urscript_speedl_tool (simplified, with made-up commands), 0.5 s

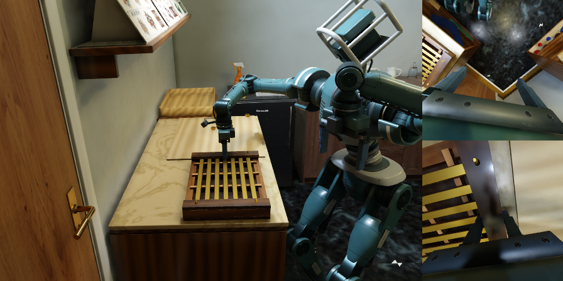R 30 650 1373, 0 100 0, 3 0 100, 43. L 317 408 816, 1 100 0, 48 0 -88, 110. Base. Camera 708, -2 39 92, 100 4 0

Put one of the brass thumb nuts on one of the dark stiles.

right: speedl(in_tool([-0.001, 0.001, -0.028, 0.00, -0.01, 0.00]), a=5)
right: rq_move(130)
left: speedl(in_tool([0.000, 0.000, 0.000, 0.00, 0.00, 0.00]), a=5)
left: rq_move(0)
set_base([0.000, 0.000, 0.000])
